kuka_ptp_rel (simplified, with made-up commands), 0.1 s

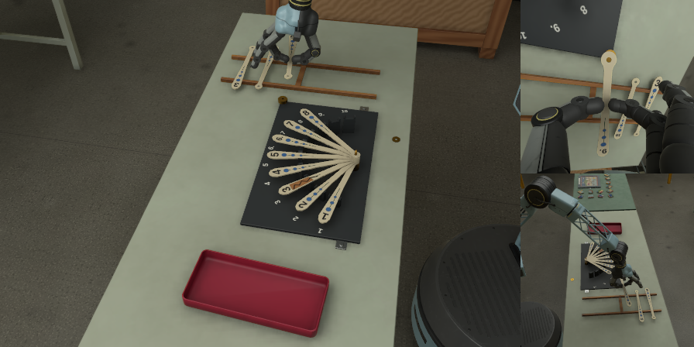R joints 32 39 -2 94 8 39 -29, 695 -397 91, 14 -2 -99, 97 -18 15, 5, tips 0 -17 158, 30 95 176, 0 12 161, -30 95 176. Torso joints 506. Camera 855 937 1008, -3 -70 -71, -100 8 -4

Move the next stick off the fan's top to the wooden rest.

PTP_REL {A1 0.16, A2 1.86, A3 -0.63, A4 -2.09, A5 0.40, A6 0.04, A7 1.33}
GRIP(0.0)
